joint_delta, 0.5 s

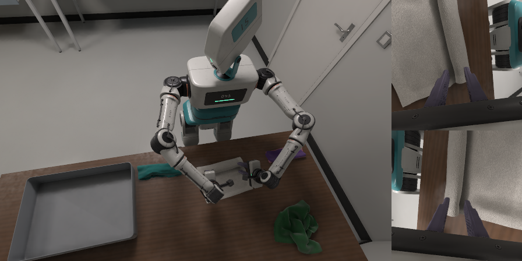R joints 96 18 -120 67 134 -88 -51, 423 -115 864, -55 11 -83, 84 1 -55, 35. L joints 94 16 -116 69 133 -87 -45, 409 80 863, -55 -11 -83, -83 -1 55, 35. Torso joints 346. Base. Camera 718 -305 1888, -49 15 -86, 19 98 6

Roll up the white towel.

R616624489794372702634516 L622604473781380704639517 B500500500
